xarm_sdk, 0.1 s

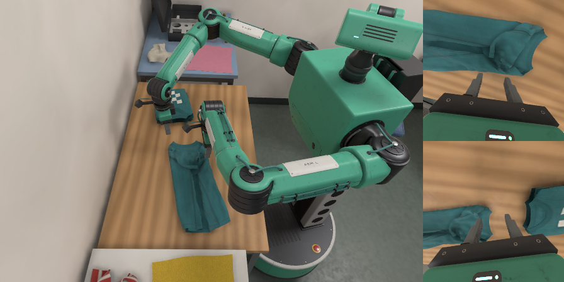R 618 -260 107, -7 0 -100, 2 -100 0, 52. L 483 -97 116, 7 1 -100, -9 -100 -2, 50. Base. Camera 684 582 999, -20 -62 -76, -97 25 5
right.set_servo_cartesian([618.1, -259.7, 107.4, -179.9, 3.9, 1.1])
right.set_gripper_position(402)
left.set_servo_cartesian([483.5, -96.8, 116.5, -179.1, -3.8, -5.5])
left.set_gripper_position(385)
base.move(0.0, 0.0, 0.0)

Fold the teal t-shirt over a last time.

right.set_servo_cartesian([618.0, -247.7, 99.1, -180.2, 4.3, 0.7])
left.set_servo_cartesian([479.2, -143.3, 106.5, -179.2, -4.8, -3.0])
left.set_gripper_position(415)
